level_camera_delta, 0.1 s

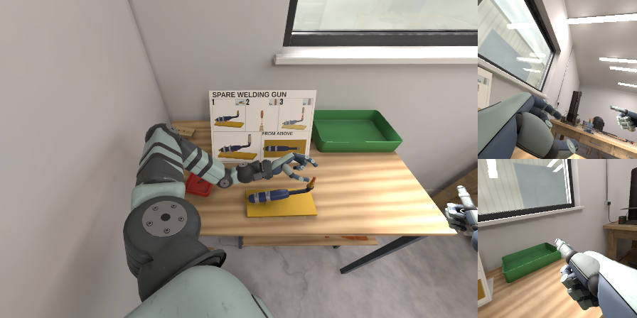R 464 416 209, -46 51 73, 82 -7 57, 0, tips 55 80 67, 19 34 50, 5 31 48, -10 29 45. L 214 452 344, 85 9 -53, -49 51 -71, 24, tips 13 -14 104, 13 -65 105, 5 -36 62, -8 -34 56. Base. Head 52 49. Camera 1487, 0 75 66, 100 0 0

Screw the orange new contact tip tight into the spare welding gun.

R500500500t499500500i500504498m500505497r500502497 L499501499474477504501t500500500i500500500m500500500r500500500 B500500500 E499500
